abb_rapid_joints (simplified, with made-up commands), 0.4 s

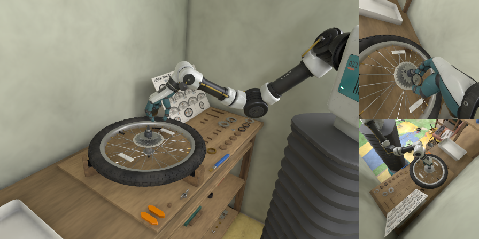R joints 27 26 89 25 -80 2, 559 -394 998, -1 0 -100, 100 -4 -1, 35, tips 15 22 124, 24 71 125, 7 72 125, -10 42 56, -22 42 51. Torso joints 444. Base. Camera 641 565 1477, -16 -88 -45, -99 16 4
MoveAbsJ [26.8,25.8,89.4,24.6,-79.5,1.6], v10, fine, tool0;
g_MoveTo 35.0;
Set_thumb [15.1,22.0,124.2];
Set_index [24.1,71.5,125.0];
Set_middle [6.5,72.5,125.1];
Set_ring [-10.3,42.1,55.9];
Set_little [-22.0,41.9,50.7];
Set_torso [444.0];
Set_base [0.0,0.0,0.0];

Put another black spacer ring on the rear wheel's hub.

MoveAbsJ [33.2,20.0,75.6,17.8,-71.9,-0.4], v150, fine, tool0;
g_MoveTo 20.2;
Set_thumb [16.2,39.5,120.0];
Set_index [22.7,62.4,123.1];
Set_middle [6.5,63.4,122.1];
Set_ring [-10.6,42.4,55.8];
Set_little [-21.4,41.5,50.9];
